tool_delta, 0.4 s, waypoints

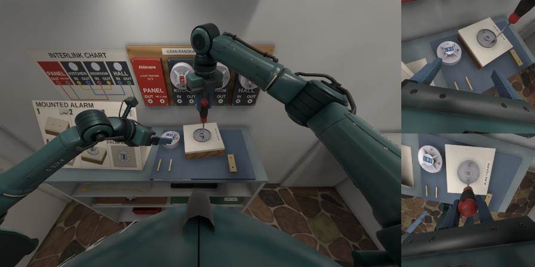R 12 281 425, 0 100 3, 90 -1 43, 33. L -159 357 351, 42 71 57, 81 -2 -58, 105. Base. Head -1 45. Camera 1351, 0 71 71, 100 0 0

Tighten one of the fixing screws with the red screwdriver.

R500500508500500574467 L499500499500500501500 B500500500
